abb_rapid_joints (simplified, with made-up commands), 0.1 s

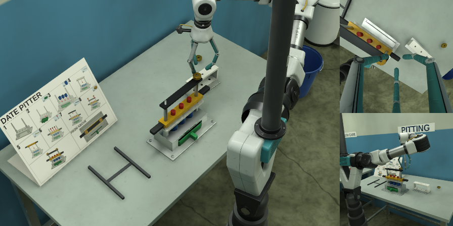R joints -20 107 36 115 -72 93 -50, 399 -340 252, 1 1 -100, -10 -99 -1, 47, tips 0 -32 200, 25 14 200, -24 15 199. Torso joints 299. Base. Camera -212 915 1503, 35 -58 -74, -86 -51 0
MoveAbsJ [-19.6,106.6,36.4,115.2,-71.7,93.0,-49.8], v10, fine, tool0;
g_MoveTo 46.5;
Set_thumb [0.0,-32.3,200.2];
Set_index [24.5,13.8,199.6];
Set_middle [-24.5,14.7,199.1];
Set_torso [299.4];
Set_base [0.0,0.0,0.0];

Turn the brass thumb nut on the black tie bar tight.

MoveAbsJ [-17.3,103.6,36.2,118.5,-72.3,95.9,-51.9], v150, fine, tool0;
g_MoveTo 41.0;
Set_thumb [0.0,-23.3,198.2];
Set_index [24.4,13.5,199.5];
Set_middle [-23.8,14.5,199.2];
Set_base [0.2,-0.2,0.0];
